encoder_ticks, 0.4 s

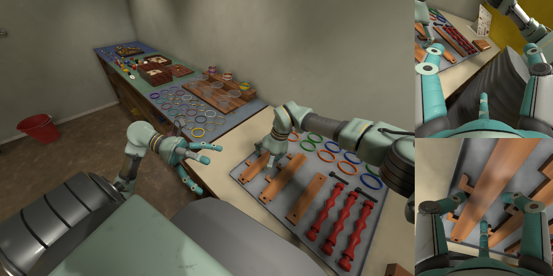R joints 92 -1 -110 65 -105 86 -35, 551 46 26, 0 -1 -100, -26 -96 1, 74, tips 0 -45 147, 39 22 147, -39 22 147. L joints -3 27 29 136 -95 106 -97, 287 178 197, 15 -98 -10, -38 -15 91, 142, tips 0 82 147, 71 -41 147, -71 -41 147. Torso joints 300. Base. Head 34 46. Camera 92 47 556, 58 39 -72, 56 -83 0
3090,2035,793,2789,852,3029,1646,74,0,-45,147,39,22,147,-39,22,147,2017,2361,2379,3593,971,3251,948,142,0,82,147,71,-41,147,-71,-41,147,300,0,0,2048,2435,2568

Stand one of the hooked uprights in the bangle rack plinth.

3081,2034,791,2786,848,3022,1649,72,0,-43,147,37,21,147,-37,21,147,2017,2361,2379,3593,971,3251,948,142,0,82,147,71,-41,147,-71,-41,147,300,0,0,2048,2435,2568
